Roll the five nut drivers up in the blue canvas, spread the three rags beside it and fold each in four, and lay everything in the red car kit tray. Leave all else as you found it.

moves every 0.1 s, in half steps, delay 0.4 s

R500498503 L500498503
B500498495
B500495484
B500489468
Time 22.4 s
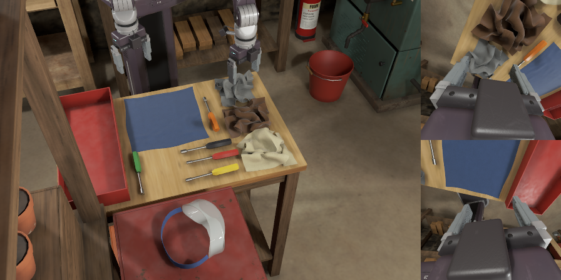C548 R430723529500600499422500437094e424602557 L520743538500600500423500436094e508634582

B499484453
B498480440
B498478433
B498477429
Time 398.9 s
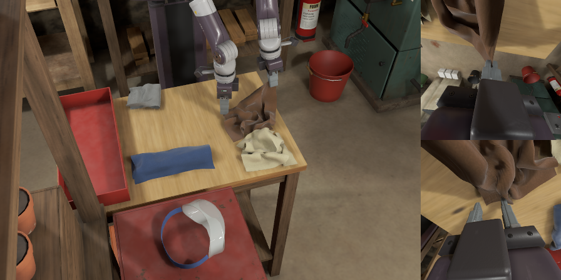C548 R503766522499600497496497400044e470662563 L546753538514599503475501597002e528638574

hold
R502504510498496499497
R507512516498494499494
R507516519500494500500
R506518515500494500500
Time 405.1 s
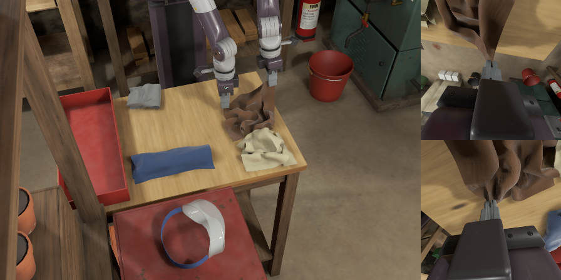C548 R503764524501600495510495401002e470659564 L544751537510599500475502597002e528637574

R457438482497492500500 L472454484495500503500
R457440482497494500500 L470452483495500503500
R457440482498494499500 L470452483495500503500
R457444482 L470454485
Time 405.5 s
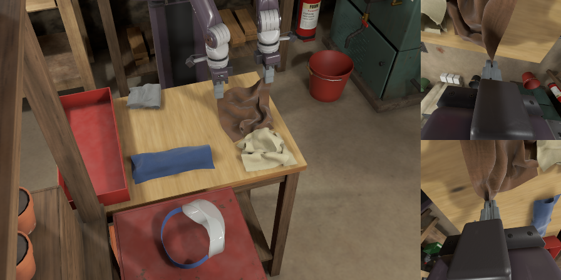C548 R497750521501600493518493402002e466646564 L540745534507600497475505597002e527632576

R459442484499498502500 L469454484497500503500
R459442484496498502500 L466452482496500502500
R456438484 L460448482
R455436483497498500500 L459446484497500500500
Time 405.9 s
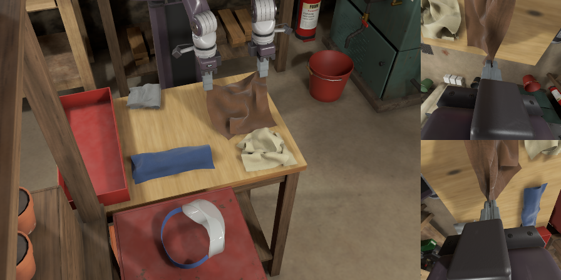C548 R488738517503600492523491403002e459635564 L534735530504600493475508596002e524626578

R455438483496498499500 L457446482496500502500
R456442484 L459448484494500500500
R460446485497500500500 L462454483
R466454487497500500500 L468460486497500500500
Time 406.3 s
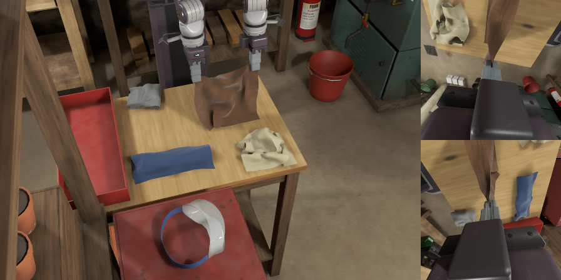C548 R479725513502599490523489403002e452625566 L527725526504600491475510596002e519620581

R474464491 L475468489
R481474494 L481476494
R491486498 L490488499
hold
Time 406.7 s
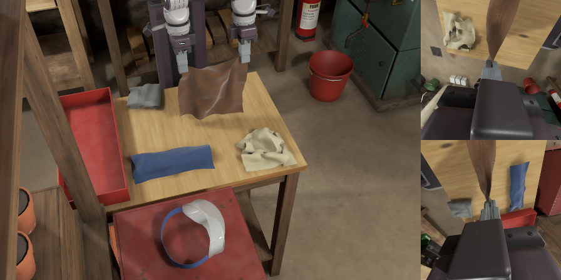C548 R470713509503599487524487404002e445617568 L518714522504599488475512596002e514615583

hold
hold
R499498502498498499500
hold
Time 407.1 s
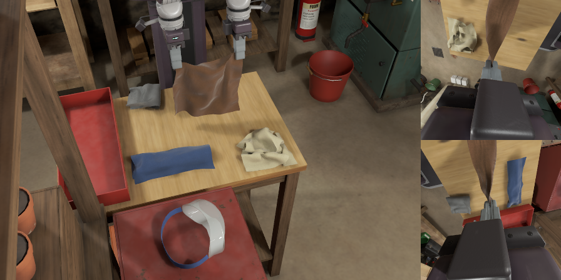C548 R467709508503599487524487404002e442614569 L515710521504599488475513596002e512614584

L500498503
hold
R500498503
hold
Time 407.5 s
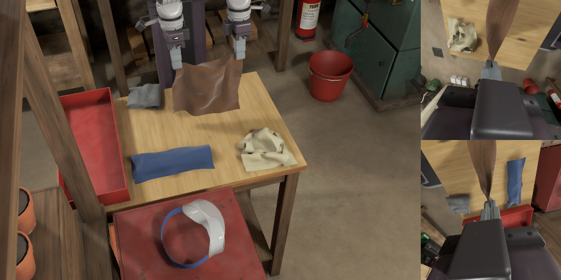C548 R467709508503599487525486404002e442614569 L515711521503599488475513596002e512614584

hold
L500498503
hold
hold
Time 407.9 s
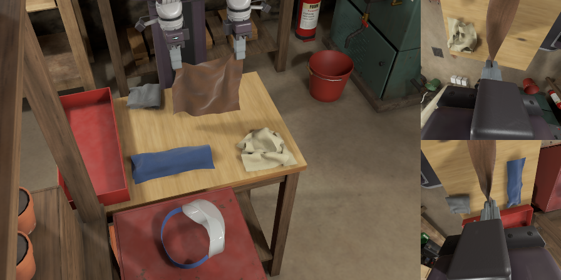C548 R467709508504599487525486404002e442614569 L515711521503599488475513596002e512614584

hold
hold
hold
hold
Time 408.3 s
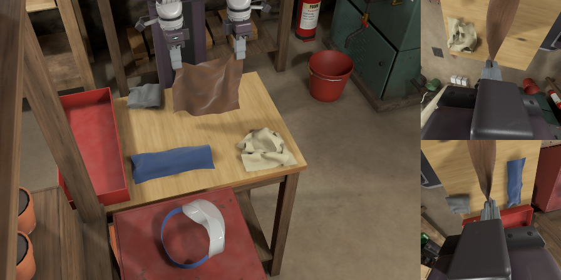C548 R467709508504599487525486404002e442614569 L515711521503599488475513596002e512614584

hold
hold
hold
R506500481496500499500 L509498484493502499500
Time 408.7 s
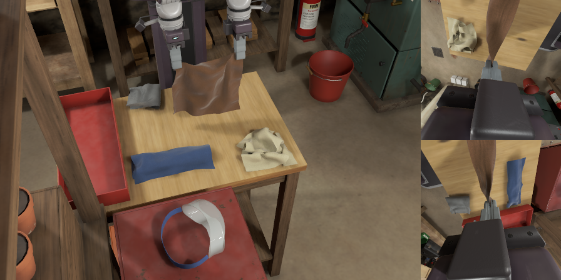C548 R467709508504599487525486404002e442614569 L515711521503599488475513596002e512614584

R511502459490500497500 L517500465488502498500
R513504451488500495500 L521500457484502500500
R513506453488500492500 L518502460483502504500
R510510467491500492500 L510506472486502504500
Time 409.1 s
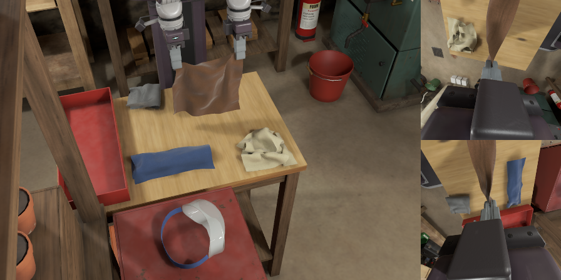C548 R467709508504599486525486404002e442614569 L516710520504599487475513596002e512614584

R506514481491500495500 L504512485490500502500
R501520490 L501518493493500499500
R500522497496500499500 L500524500
R498526506 L498526509497500500500
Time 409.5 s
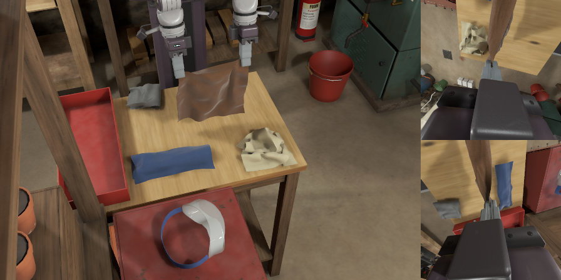C548 R469710497507598479524478405002e443618565 L520711511502597477476523594002e514616582

R494528519 L495528522
R493526530 L492526535
R491526539 L489526543
R489528541 L488530545
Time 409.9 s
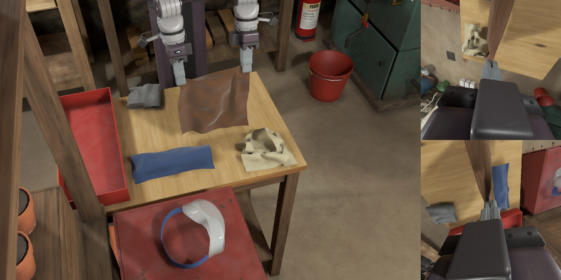C548 R470715495509597476524474406002e443621563 L520716510502596474476526594002e515619581

R489534541 L489534543
R489536541 L489538543
R489538543 L491540545
R489540543 L490542546
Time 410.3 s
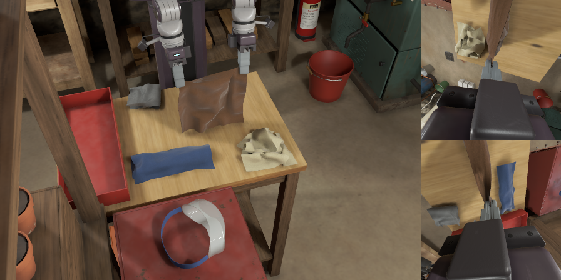C548 R468722501509597476524474406002e443621564 L518722517502596473476527593002e514618582

R488542545 L488542548499502502500
R487544547501500498500 L487544547
R488544545 L490546546
R488546542 L490548546
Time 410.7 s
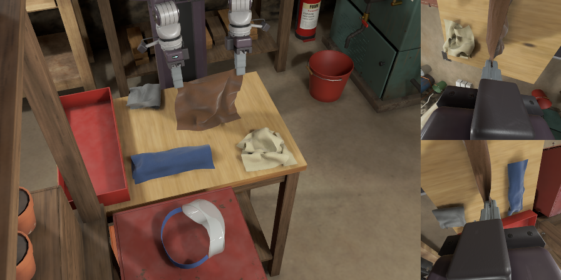C548 R466730510509597476524474406002e443622566 L516731526502596473476527593002e513619582

R488548545 L488550545
R488548545 L488550545e494530482
R489546541e498534512 L489546543499500502500e494528476
R491546539498500499500e498526512 L489546543e494532482
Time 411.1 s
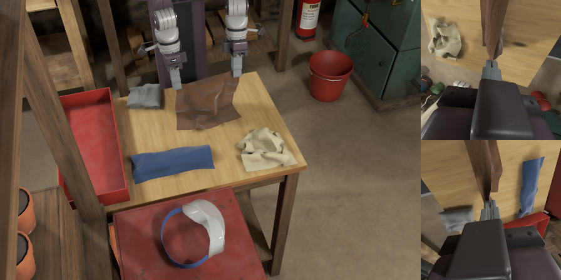C548 R464740519510597476524475406002e444625566 L513741536501596473477527593002e512622581

R491542539 L491542539
R492540538 L491540539
R492540535 L490540536
R490538533 L492538535
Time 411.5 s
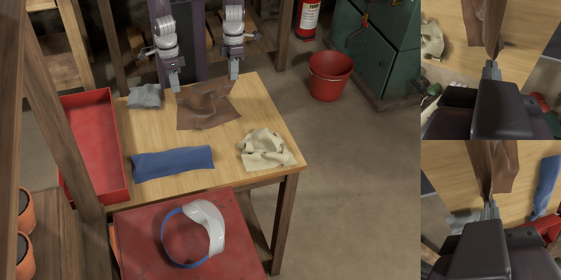C548 R462751527510597476524475406002e444631566 L511752545500596473477527593002e511628578

R490534533 L492534535500500503500
R492528535 L492528535
R492526538501498498500 L492526538
R496518533 L493520533
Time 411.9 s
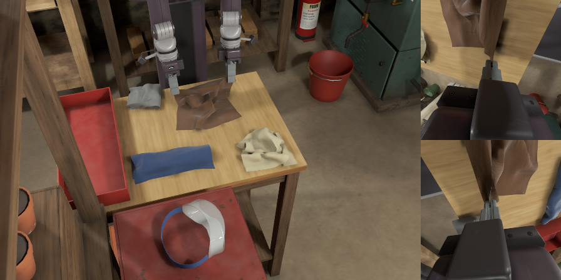C548 R460760535511596476523474406002e445637567 L509761552500596472477527593002e509636575

R494514526 L495514525
R494506513 L498508514
L499502507
R499498502499500502500
